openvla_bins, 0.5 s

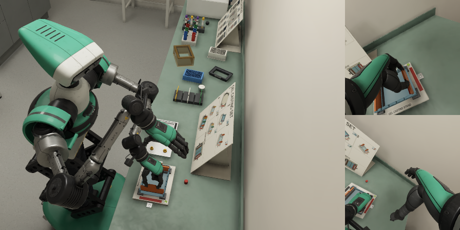R -27 114 1068, -6 71 70, 98 16 -8, 96, tips 15 -24 116, 21 118 117, 4 119 118, -13 119 114, -28 115 94. L -86 302 1326, -10 87 49, -98 -17 10, 21, tips 15 -21 124, 15 -71 125, 6 -44 68, -10 -41 61, -22 -40 55. Base. Camera 2031, 6 -71 -70

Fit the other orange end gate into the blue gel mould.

128 128 128 128 128 128 255 128 128 128 128 128 128 128 128 128 128 128 128 128 128 128 128 134 134 128 128 128 15 128 128 128 128 128 128 128 128 128 128 128 128 128 128 128 128 128 128
